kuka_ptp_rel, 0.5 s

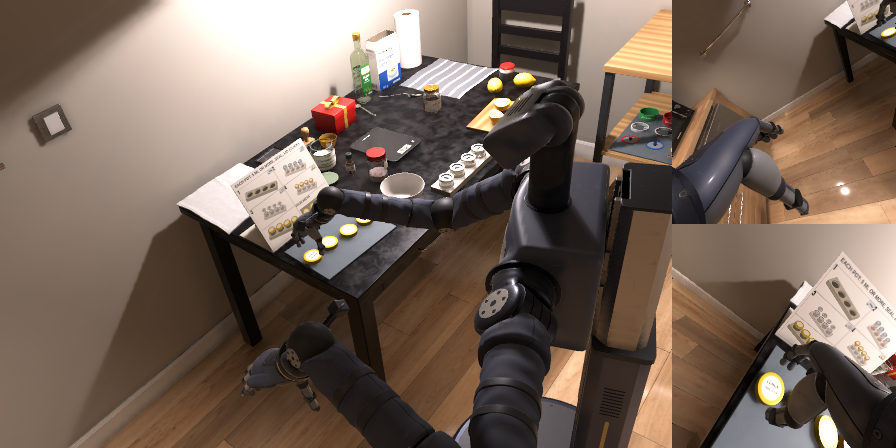R joints 46 13 -28 74 7 -82 40, 694 -201 807, 0 0 -100, 95 -32 0, 66, tips 14 6 124, 24 87 125, 6 87 125, -10 41 66, -22 39 59. L joints 47 99 -31 121 93 -65 19, 431 400 1028, 0 0 -100, -99 17 0, 96, tips 15 12 123, 21 -106 124, 4 -106 125, -13 -107 122, -28 -104 102. Torso joints 619. Base. Camera -2 894 1875, 38 -69 -61, -92 -37 -15

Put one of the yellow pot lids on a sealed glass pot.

R: PTP_REL {A1 -1.65, A2 -0.30, A3 -0.27, A4 -2.26, A5 -0.88, A6 3.62, A7 0.54}
R: GRIP(66.4)
L: PTP_REL {A1 0.01, A2 0.05, A3 -0.03, A4 0.01, A5 0.03, A6 0.05, A7 -0.02}
